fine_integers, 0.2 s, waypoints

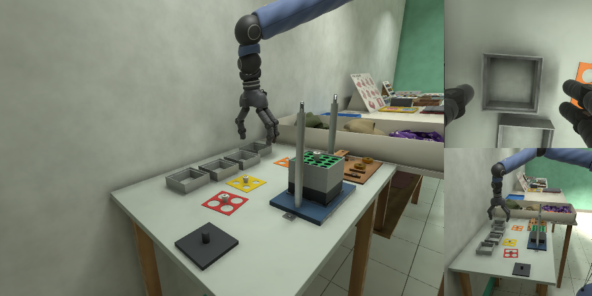R 823 -506 74, -5 -9 -99, -90 44 1, 109, tips 0 -66 177, 15 65 178, -15 65 178. Camera 657 305 286, 34 -90 -29, -94 -33 -6
82254,-50621,7381,16163,-25833,758,10879,0,-6638,17684,1517,6493,17842,-1517,6487,17794

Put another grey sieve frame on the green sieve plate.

82764,-51444,7081,16185,-25836,880,10921,0,-6660,17681,1517,6531,17839,-1517,6460,17865
